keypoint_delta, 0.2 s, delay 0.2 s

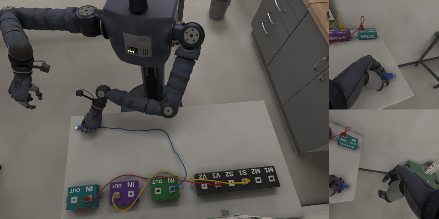R -514 750 389, 0 100 1, -38 1 -92, 14, tips 15 26 124, 15 67 126, 7 43 74, -10 40 66, -21 39 60. L -396 970 363, -64 77 -7, -11 0 99, 4, tips 15 -32 124, 16 -60 125, 7 -43 74, -10 -40 66, -21 -39 59. Base. Camera 985, 1 90 43, 100 -1 0

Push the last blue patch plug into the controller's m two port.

R500500500t499500500i500500500m500500500r500500500l501500500 L501471499506505495504504504t501486496i502514495m500500495r500500495l501500496 B500500500
